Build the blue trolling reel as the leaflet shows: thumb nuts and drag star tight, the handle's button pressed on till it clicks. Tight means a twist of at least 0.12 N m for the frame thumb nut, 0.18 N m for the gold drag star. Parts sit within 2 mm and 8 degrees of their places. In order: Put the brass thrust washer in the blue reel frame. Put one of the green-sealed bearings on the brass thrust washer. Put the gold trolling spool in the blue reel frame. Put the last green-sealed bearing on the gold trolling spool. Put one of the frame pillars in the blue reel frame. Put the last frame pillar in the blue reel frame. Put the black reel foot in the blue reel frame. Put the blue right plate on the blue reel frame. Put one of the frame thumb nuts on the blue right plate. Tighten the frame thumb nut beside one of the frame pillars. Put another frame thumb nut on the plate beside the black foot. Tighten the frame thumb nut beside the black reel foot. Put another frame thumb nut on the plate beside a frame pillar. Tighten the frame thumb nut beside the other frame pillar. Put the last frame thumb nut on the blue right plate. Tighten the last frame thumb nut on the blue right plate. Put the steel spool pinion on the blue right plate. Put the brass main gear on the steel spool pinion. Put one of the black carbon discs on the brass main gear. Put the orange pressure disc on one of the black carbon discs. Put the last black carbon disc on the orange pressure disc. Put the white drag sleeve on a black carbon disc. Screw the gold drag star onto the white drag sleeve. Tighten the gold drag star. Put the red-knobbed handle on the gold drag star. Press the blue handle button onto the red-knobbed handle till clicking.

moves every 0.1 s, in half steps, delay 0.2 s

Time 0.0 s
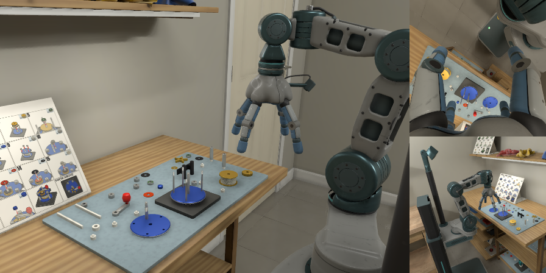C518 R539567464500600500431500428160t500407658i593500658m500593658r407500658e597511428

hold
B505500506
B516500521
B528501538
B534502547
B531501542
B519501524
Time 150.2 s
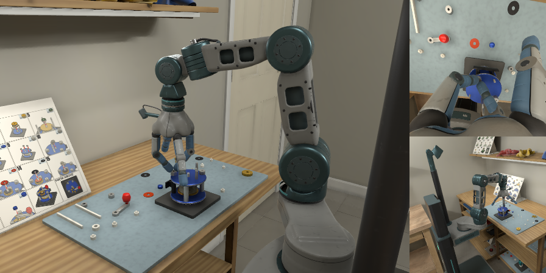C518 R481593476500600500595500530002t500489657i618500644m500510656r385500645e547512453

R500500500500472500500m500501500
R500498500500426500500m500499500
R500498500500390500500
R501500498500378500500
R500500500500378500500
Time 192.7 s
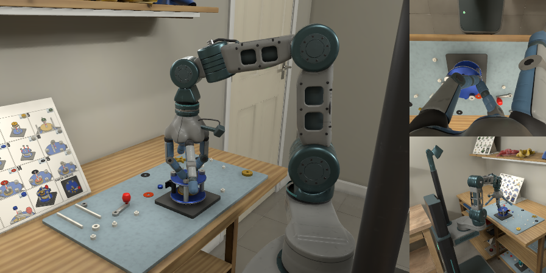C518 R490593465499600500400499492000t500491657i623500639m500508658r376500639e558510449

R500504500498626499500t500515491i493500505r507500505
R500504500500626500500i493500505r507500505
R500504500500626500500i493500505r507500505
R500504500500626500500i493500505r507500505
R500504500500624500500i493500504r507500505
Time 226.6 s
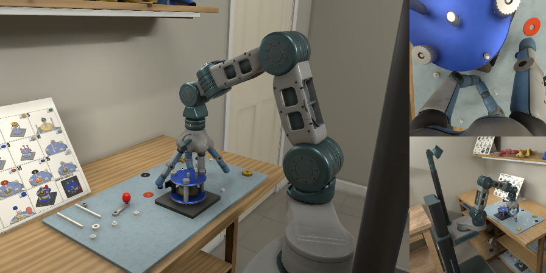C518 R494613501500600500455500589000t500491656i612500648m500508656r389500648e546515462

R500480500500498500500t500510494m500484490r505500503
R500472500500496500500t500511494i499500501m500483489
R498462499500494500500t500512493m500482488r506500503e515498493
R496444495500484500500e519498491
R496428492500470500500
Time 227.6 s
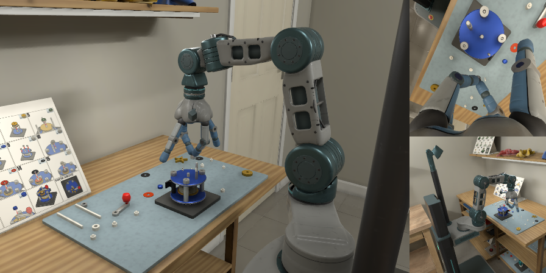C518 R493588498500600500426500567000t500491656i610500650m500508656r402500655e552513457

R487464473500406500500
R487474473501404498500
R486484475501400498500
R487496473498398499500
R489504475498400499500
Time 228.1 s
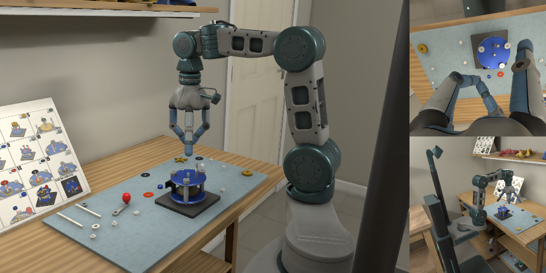C518 R490579491500600500402500478000t500491656i610500650m500508656r402500655e552512455

R488516476500404500500
R488526476500412500500
R493538482500438500500
R496544492500464500500
R498538496500484500500
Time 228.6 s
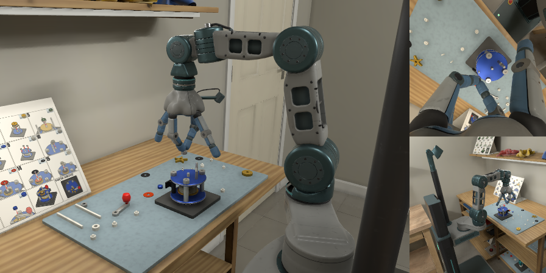C518 R487584485500600500448500415000t500491656i610500650m500508656r402500655e551512454

R500526497
R500512500
R502504501
hold
hold
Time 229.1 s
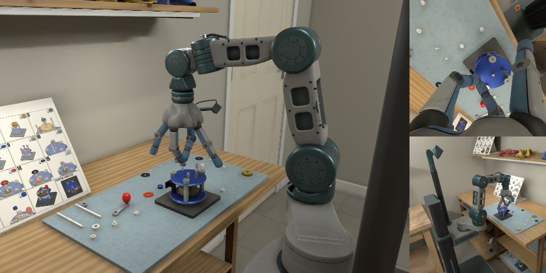C518 R487590484501600500454500411000t500491656i610500650m500508656r402500655e551512454

hold
R500502500
R500506500500498503500
R500508500
R500508500500500500500
R500508500
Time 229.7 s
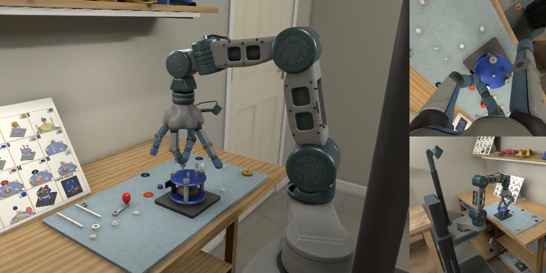C518 R487591484499600500454500411000t500491656i610500650m500508656r402500655e551512454

R500506500
R500504500
hold
hold
hold
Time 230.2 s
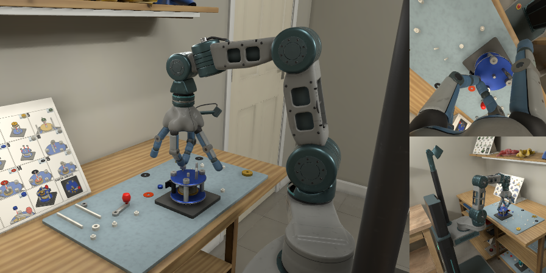C518 R487592484500600500454500411000t500491656i610500650m500508656r402500655e551512454

hold
hold
R500504500500506500500
R500506500500518500500
R498506499500558500500
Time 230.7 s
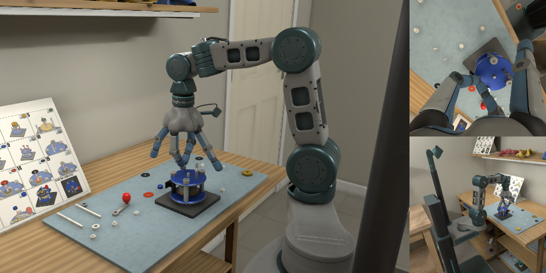C518 R487592484500600500454500411000t500491656i610500650m500508656r402500655e551512454

R500502500500598500500e502504501
R500502500500618500500
R499502502500624500500
R499502502500624500500
R499502502499622502500
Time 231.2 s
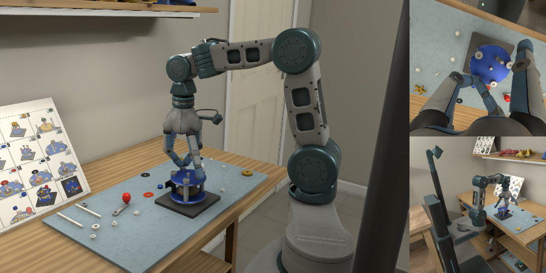C518 R486593484500600500407500464000t500491656i610500650m500508656r402500655e551513454

R499502502499622502500
R499502502499622502500
R500502500500624500500
R500502500500624500500e500500503
R500502500499622502500
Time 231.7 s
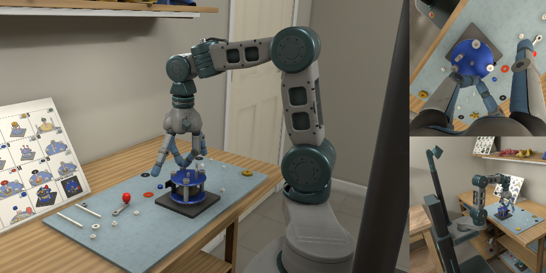C518 R486593485500600500427499569000t500491656i610500650m500508656r402500655e550512454

R500502500499622502500
R500502500500622500500
R500502500500622500500
R500502500499622502500
R500502500499624502500
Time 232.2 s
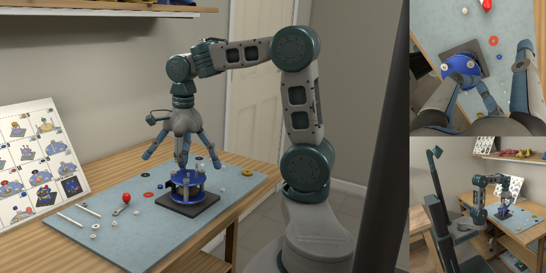C518 R487593485500600500530500595000t500491656i610500650m500508656r402500655e550511454

R500502500500624500500
R500502500500614500500e500502500
R500502500500566500500t500508496i503500497m500487492r493500497
R498500499500508500500t500501499i510500493m500498498r483500491
R497500500500446500500t500496501i509500493m500505501r479500487
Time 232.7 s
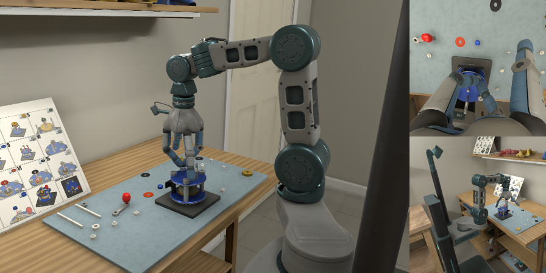C518 R487593484500600500598500518000t500491656i610500650m500508656r401500655e550511453

R497500500500402500500t500495501i506500495m500507501r480500486
R499500502500382500500i506500495m500507502r487500489
R500500500500378500500t500498501i506500494m500506502
R501498498500376500500m500502501r497500497
R500498500502376501500m500499500
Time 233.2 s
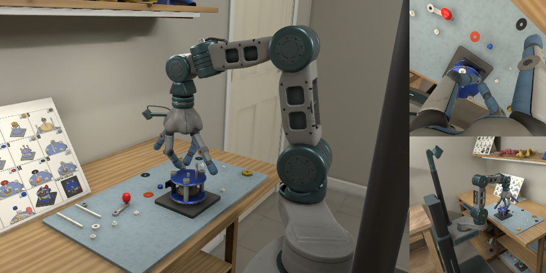C518 R486593485500600500564500577009t500486657i620500642m500514657r378500640e549511453

R500500500500378500500
R500500500500378500500
R500500500500378500500
R500500500500376500500
R500500500501376498500
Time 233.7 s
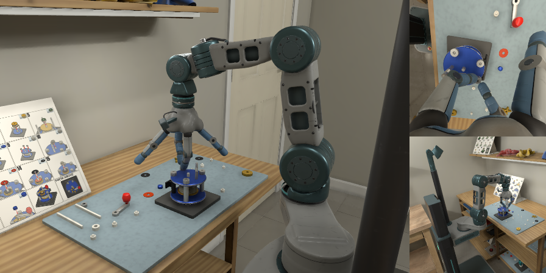C518 R487593484499600500448500585009t500486658i624500638m500514658r376500638e550512454

R500500500503378500500
R500500500500378500500
R500500500500378500500
R500500500500378500500e504506505
R501500498500378500500t500505500m500495500
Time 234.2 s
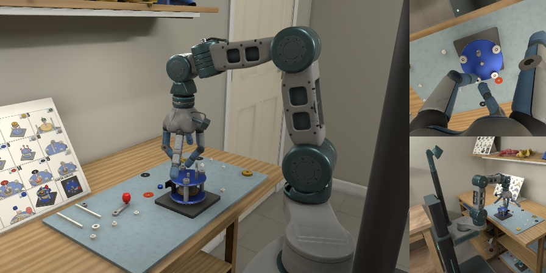C518 R487593485500600500400500501009t500486658i624500638m500514658r376500638e550512454

R503502500502378501500
R497502500502386501500t500506500m500495500
R500502500501434498500t500505500m500494500
R500504500501492498500t500506497i499500501m500491496r502500502
R498504499500554500500t500511493i496500504m500483490r506500505
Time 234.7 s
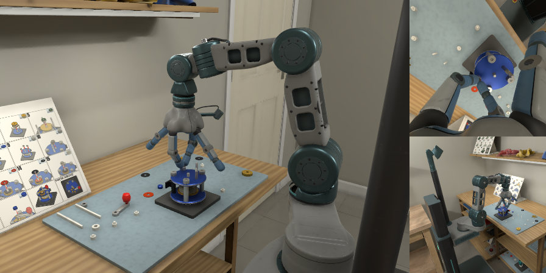C518 R487593484499600500450499414000t500491658i624500638m500510658r376500638e551513455

R500504500500600500500t500516490i493500506m500477485r507500506
R500504500500622500500t500516491i493500506r507500505
R500504500500626500500i493500506r507500505
R500504500498626499500i493500505r507500505
R500504500497626500500i493500505r507500505e499502504
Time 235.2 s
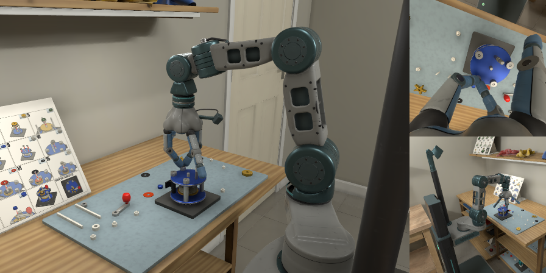C518 R487593484499600501407500464000t500492658i618500644m500508658r383500644e551512454

R500504500500626500500i494500504r507500505
R500504500500624500500i493500505r507500505
R500504500498624499500i493500504r507500504
R500504500499626502500i495500503r508500504
R500504500500626500500i499500500r507500504
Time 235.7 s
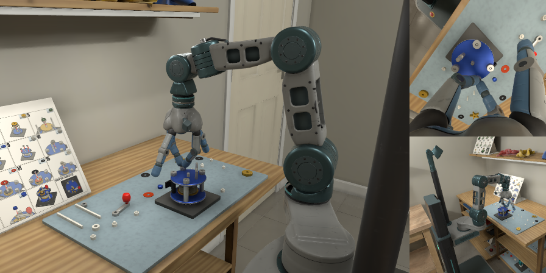C518 R487593484500600500435500576000t500492658i607500651m500508658r394500651e550512454

R500504500500626500500i498500501r506500503
R500504500500626500500i497500502e500502503
R500504500499626502500i495500502r503500501
R500504500499624502500
R499504502500624500500
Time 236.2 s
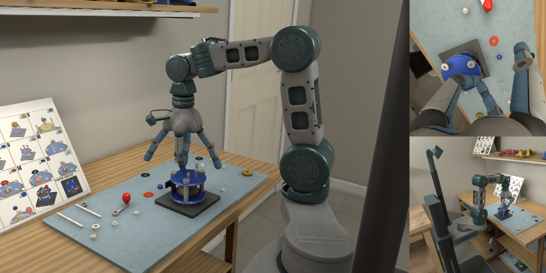C518 R487593484500600501530499596000t500492658i603500654m500508658r402500655e550512453

R500504500500626500500i497500501
R500504500500618500500m500478486r499500500
R500504500500570500500t500511494i505500498m500484490r493500497
R500504500500520500500t500501497i514500492m500496496r485500492
Rt500495499i520500488m500505499r482500489
